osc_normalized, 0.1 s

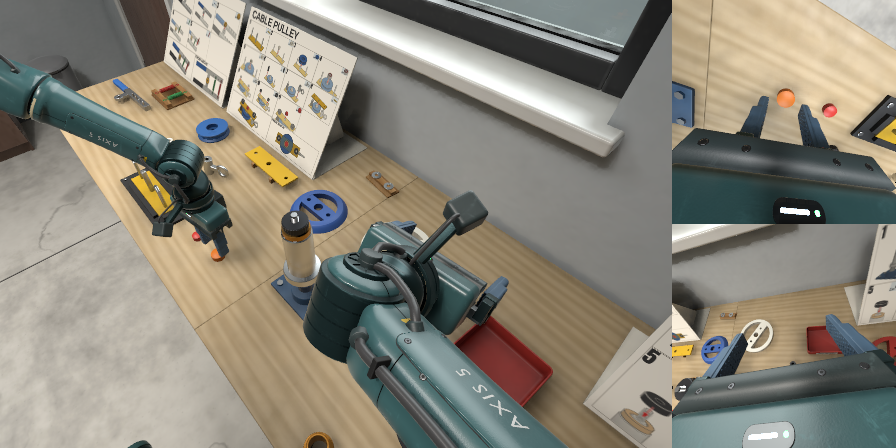R 527 -230 292, 83 -6 -56, -8 -100 -2, 110. L 468 212 45, 0 0 -100, 2 100 0, 43. Base. Camera 242 -299 654, 51 42 -75, 61 -79 -3

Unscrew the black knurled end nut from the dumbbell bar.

[0.000, 0.000, 0.000, 0.000, 0.000, 0.000, -1.00, 0.011, -0.057, 0.122, 0.000, -0.002, -0.063, 0.19, 0.000, 0.000, 0.000]
